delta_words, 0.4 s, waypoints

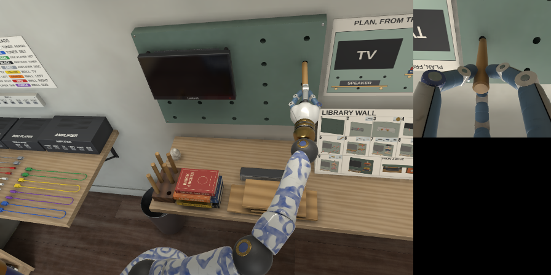R 211 684 785, 22 -3 98, -85 -49 18, 13, tips 0 -15 146, 12 7 146, -13 7 146. Base. Camera 1186, -13 73 67, 98 18 0

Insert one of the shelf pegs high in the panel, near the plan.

R right 3 down 2 away 1 tipaway 0 close 13t500519489i476487483m525486483 B500500500
